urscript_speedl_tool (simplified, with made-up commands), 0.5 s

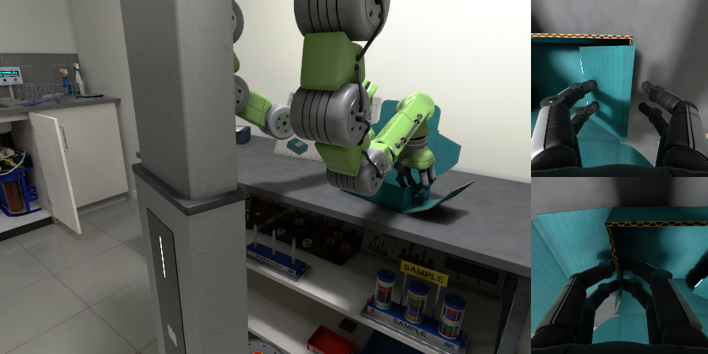R 442 369 910, 24 96 18, -62 1 79, 0, tips 18 -5 146, 18 8 145, -18 7 146, -18 -5 145. L 318 356 1070, 4 100 -4, -60 6 80, 63, tips 19 39 147, 18 -40 147, -18 -40 147, -18 39 147. Base. Camera 421, 0 34 94, 100 0 0

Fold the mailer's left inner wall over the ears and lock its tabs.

right: speedl(in_tool([0.000, 0.000, 0.000, 0.00, 0.00, 0.00]), a=5)
right: rq_move(255)
right: set_thumb([0.000, 0.000, 0.000])
right: set_index([0.000, 0.000, 0.000])
right: set_middle([0.000, 0.000, 0.000])
right: set_ring([0.000, 0.000, 0.000])
left: speedl(in_tool([0.005, 0.018, 0.032, -0.09, -0.45, 0.01]), a=5)
left: rq_move(146)
left: set_thumb([0.000, -0.016, -0.001])
left: set_index([0.000, -0.007, -0.001])
left: set_middle([0.000, -0.007, -0.001])
left: set_ring([0.000, -0.014, -0.001])
set_base([0.000, 0.000, 0.000])
